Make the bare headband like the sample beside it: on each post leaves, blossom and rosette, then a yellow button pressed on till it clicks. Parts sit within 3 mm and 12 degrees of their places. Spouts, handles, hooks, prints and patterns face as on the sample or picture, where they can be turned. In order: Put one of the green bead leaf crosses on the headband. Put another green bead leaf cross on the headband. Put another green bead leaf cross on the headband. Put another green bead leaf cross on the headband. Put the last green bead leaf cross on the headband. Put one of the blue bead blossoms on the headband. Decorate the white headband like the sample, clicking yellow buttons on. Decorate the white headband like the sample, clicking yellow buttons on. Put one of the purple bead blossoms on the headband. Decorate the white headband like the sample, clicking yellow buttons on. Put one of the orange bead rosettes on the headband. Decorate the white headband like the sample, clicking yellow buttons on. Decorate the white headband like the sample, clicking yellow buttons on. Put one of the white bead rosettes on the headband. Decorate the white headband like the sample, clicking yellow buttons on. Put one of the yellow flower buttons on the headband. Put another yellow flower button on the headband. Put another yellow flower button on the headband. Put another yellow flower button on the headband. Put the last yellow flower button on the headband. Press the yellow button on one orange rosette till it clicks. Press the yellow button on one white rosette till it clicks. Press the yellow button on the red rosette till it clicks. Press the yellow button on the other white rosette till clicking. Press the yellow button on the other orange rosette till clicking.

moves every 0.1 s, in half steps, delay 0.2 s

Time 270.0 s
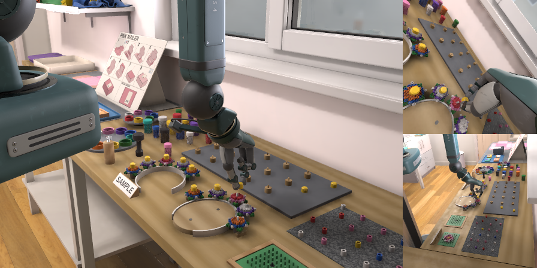C520 R519600451509599493564499576003t515533624i516559625m507543568e492460424

hold
hold
hold
hold
R499504502
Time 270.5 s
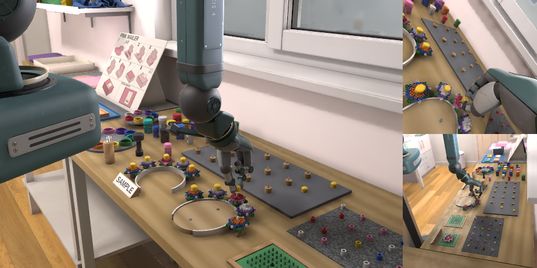C520 R518601451508599493564500577003t515533624i516559625m507543568e492460425

R500508503
R500512503
R500512500
hold
R500502500
